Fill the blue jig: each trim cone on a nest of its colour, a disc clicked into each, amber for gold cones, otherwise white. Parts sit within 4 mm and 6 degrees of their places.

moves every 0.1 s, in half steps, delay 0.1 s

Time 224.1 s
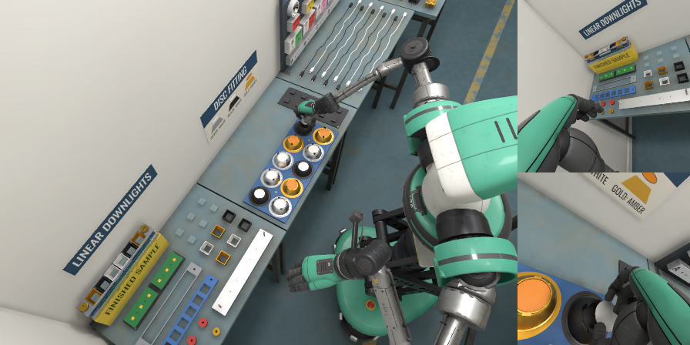C560 R527816493500600500429500570020t516522607i517569608m507544571r490541563l478539557e619728492 L522732309499600501600501499096t515512623i521394624m504394625r487393622l472396602e578733246

hold
hold
R496502494
R490502490
R492502492
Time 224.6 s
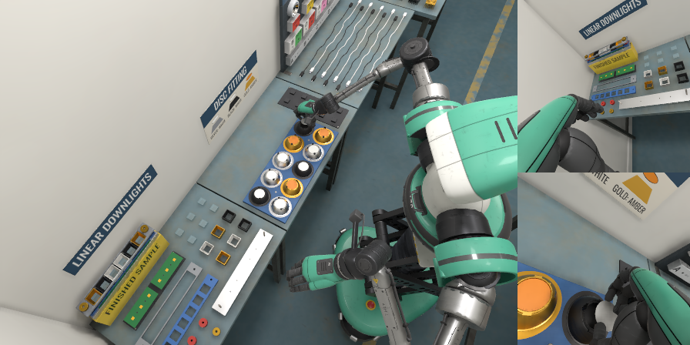C560 R527816492500600500429500570020t516522607i517569608m507544571r490541563l478539557e619728492 L522732309499600501600501499096t515512623i521394624m504394625r487393622l472396602e578733246

R496500496
R500500498
hold
hold
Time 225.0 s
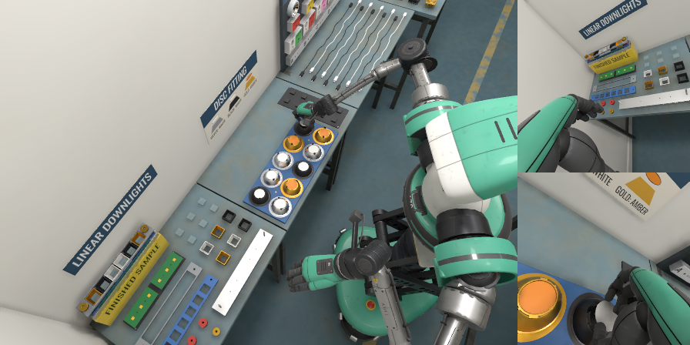C560 R526817491500600500429500570020t516522607i517569608m507544571r490541563l478539557e617728492 L522732309499600501600501499096t515512623i521394624m504394625r487393622l472396602e578733246

R500508500
R500514498
R500516498
R500512500
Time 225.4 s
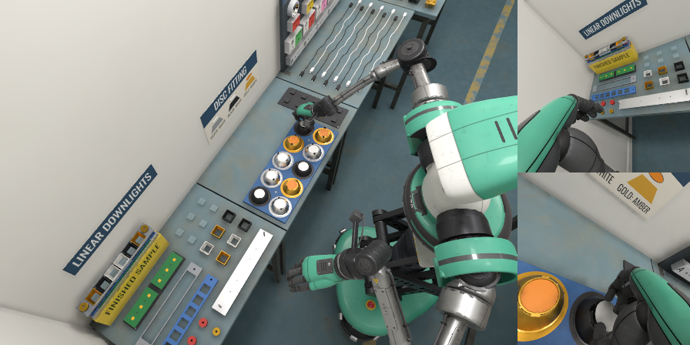C560 R526819491500600500429500570020t516522607i517569608m507544571r490541563l478539557e617729492 L522732309499600501600501499096t515512623i521394624m504394625r487393622l472396602e578733246

Rt500501500i500499500
Rt500499500i500501500
Rt500498500i500502500
Rt500497500i500503500
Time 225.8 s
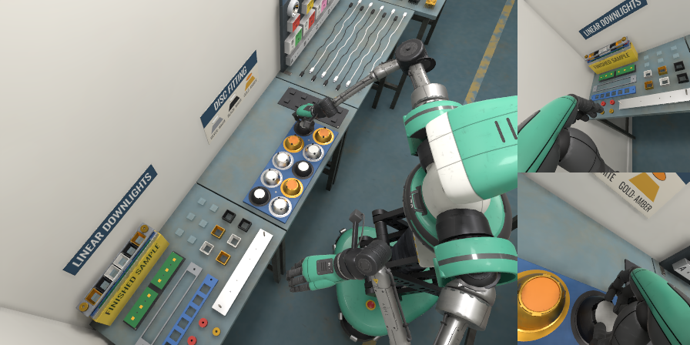C560 R526820491500600500429500570020t516521607i517570608m507544571r490541563l478539557e616729492 L523732309499600501600501499096t515512623i521394624m504394625r487393622l472396602e578733246

Rt500497500i500503500
Rt500499500i500503500m500500501r500500501l500500501
Rm500500502r500500502l500500502
Rm500500503
Rr500500502
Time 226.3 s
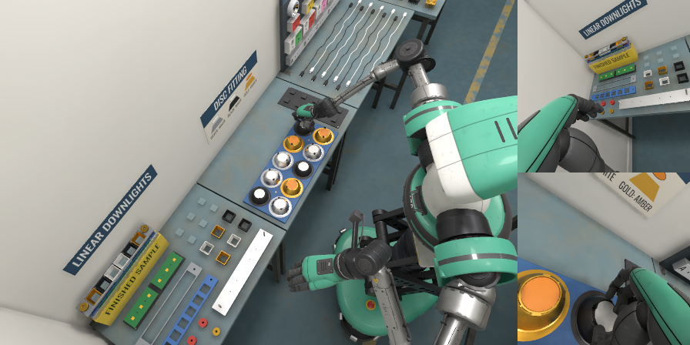C560 R526820491500600500429500570025t516519607i517574608m506544572r490541564l478539558e616729492 L522732309499600501600501499096t515512623i521394624m504394625r487393622l472396602e578733246

Rl501500501
Rm500500501r500499501
hold
R502500502
R508498506
R516496510
R512496508
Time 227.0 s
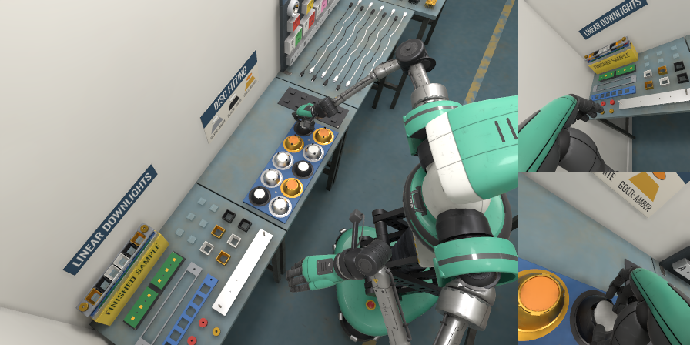C560 R526820492500600500429500570025t516519607i517574608m506543574r491540566l479539559e616729492 L522732309499600501600501499096t515512623i521394624m504394625r487393622l472396602e578733246

hold
R500500500500500498500
Rt500503500i500497500
Rt501508500i501491500
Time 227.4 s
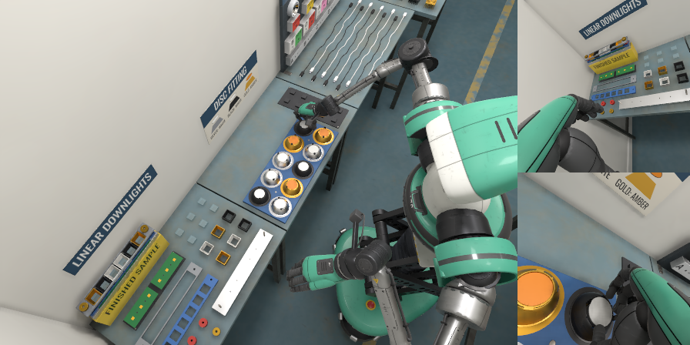C560 R528820493500600500429500570025t516519607i517574608m506543574r491540566l479539559e618728492 L523732309499600501600501499096t515512623i521394624m504394625r487393622l472396602e578733246

Rt501509500i500494500
Rt500500499i500499499m500500499r500500499l500500499
Rt500498500i500498500m499500500r499500500l500500501
Rt500500499i501495500l500500501
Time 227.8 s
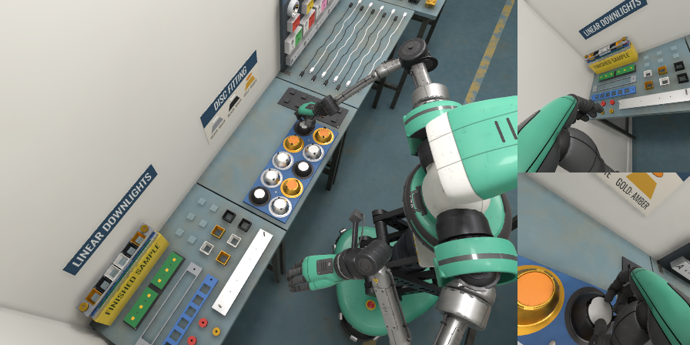C560 R528820493501600500429500570015t517526607i517568608m506544574r491540566l479539559e618728492 L523732309499600501600501499096t515512623i521394624m504394625r487393622l472396602e578733246

Rt500503500m500500501r500500501
Rt500504500
Rt501504500
Rl500500499
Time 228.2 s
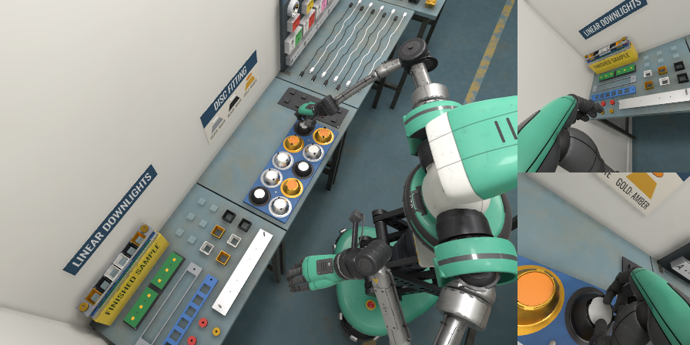C560 R528820493501600500429500570012t517526606i518563608m506543574r490540566l479539560e618728492 L522732309499600501600501499096t515512623i521394624m504394625r487393622l472396602e578733246

Rt500501500
Ri500498499m500500498r500500499l500500498
Rt500501500i499500500m500500499r499500500l501500500
R502504500t500502500m499500500
R502510500i500501500m500500501l500500501
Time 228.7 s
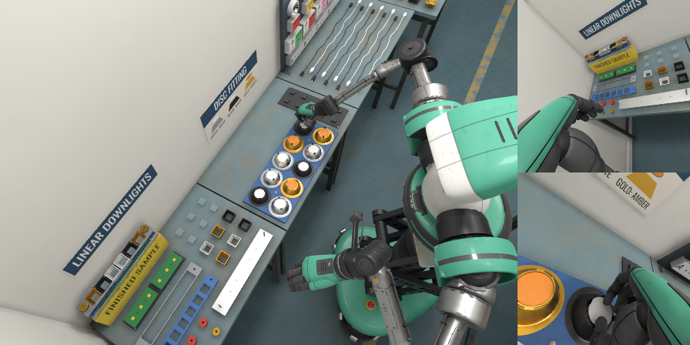C560 R528820493501600500429500570009t518530606i518562608m506543573r490540566l479539559e618728492 L522732309499600501600501499096t515512623i521394624m504394625r487393622l472396602e578733246

R500516500
R502524498
R502530498r501500500
R502538500i499501502
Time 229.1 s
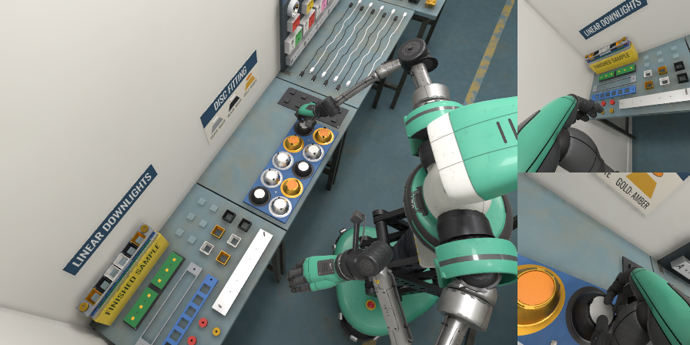C560 R528821493499600500429499570007t517531605i518563606m506543574r489540566l478539560e617729492 L523732309499600501600501499096t515512623i521394624m504394625r487393622l472396602e578733246

R502540500t501500501i500500501m500500499r500500498l501500499
R506540500m500500498l501500498
Rm500500497r500500497
Rr500501498l500501498
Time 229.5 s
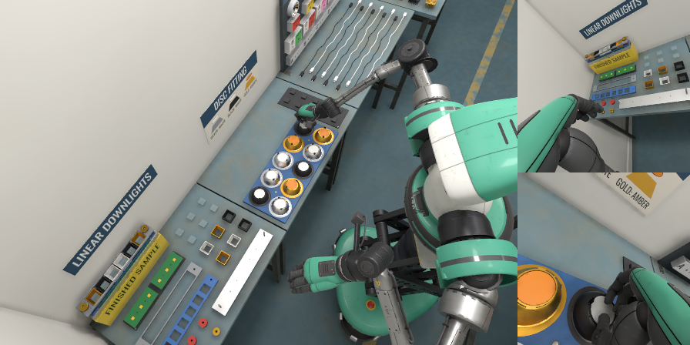C560 R527821492498600501429498570005t517533603i518563604m506543573r490540565l479539558e616729492 L523732308499600501600501499096t515512623i521394624m504394625r487393622l472396602e578733246

R504538500
hold
hold
hold
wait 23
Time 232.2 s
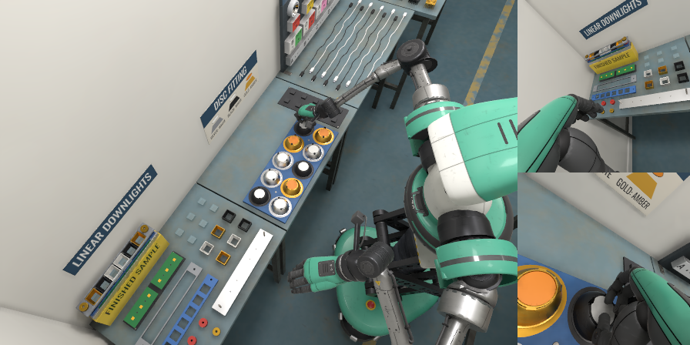C560 R527821492498600501429498570005t517533602i518563604m506543571r490541563l479540557e616729492 L523732308499600501600501499096t515512623i521394624m504394625r487393622l472396602e578733246

hold
hold
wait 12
R506508502
R506478502m500500499r500500499
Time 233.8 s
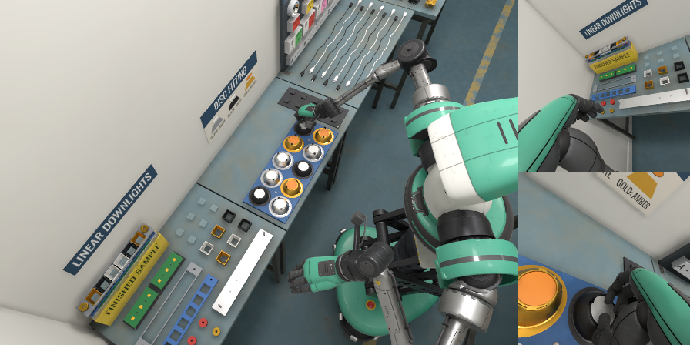C560 R527821492498600501429498570005t517534602i518563604m506543571r490541563l479540557e616729492 L523732308499600501600501499096t515512623i521394624m504394625r487393622l472396602e578733246

R502462502t500493506i499505506m500501500r500500501
R500450502t498485509i498513508m500500502r500500502l500500501
R502436504t496481509i497519509m500500504l500500502
R504420512t497483506i498516506r500500502
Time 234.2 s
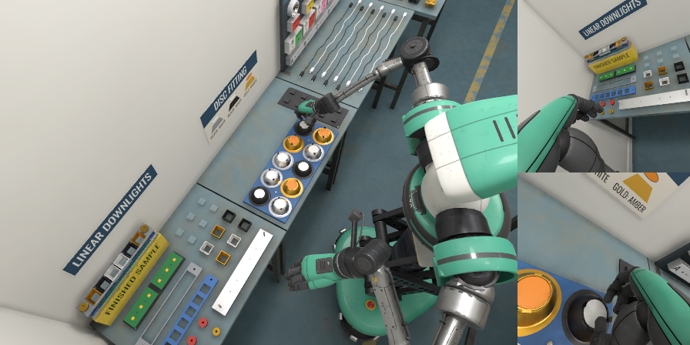C560 R528815493501600500429500570015t517526610i517568611m506544571r490541564l479540557e620727492 L522732310499600500600501499096t515512623i521394624m504394625r487393622l472396602e578733246

R507416528i499509502e546490497
R513420542l500499501
R514424550
R516432551t501500500
